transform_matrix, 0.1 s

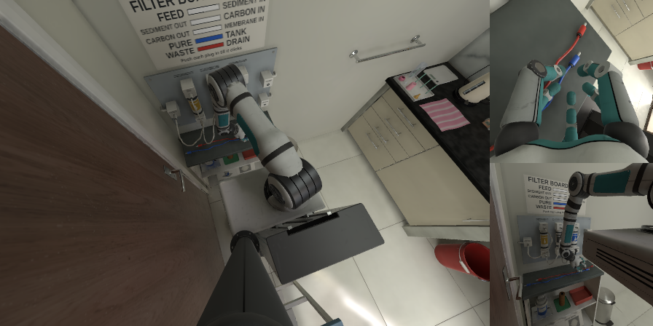R 543 -51 63, 10 -70 -71, -97 8 -22, 41, tips 0 -28 147, 27 -8 147, 17 23 147, -17 23 146, -27 -9 146. Base. Camera -4 170 1013, 34 -12 -93, -31 -95 0
matrix: -0.208 -0.973 0.101 0.543 -0.708 0.078 -0.702 -0.051 0.675 -0.217 -0.705 0.063; gripper: 0.041; thumb: 0.000 -0.028 0.147; index: 0.027 -0.008 0.147; middle: 0.017 0.023 0.147; ring: -0.017 0.023 0.146; little: -0.027 -0.009 0.146
base: 0.000 0.000 0.000

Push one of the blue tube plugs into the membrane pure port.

matrix: -0.211 -0.973 0.094 0.548 -0.705 0.085 -0.704 -0.047 0.677 -0.215 -0.704 0.065; middle: 0.016 0.023 0.147; ring: -0.017 0.023 0.147; little: -0.027 -0.009 0.147
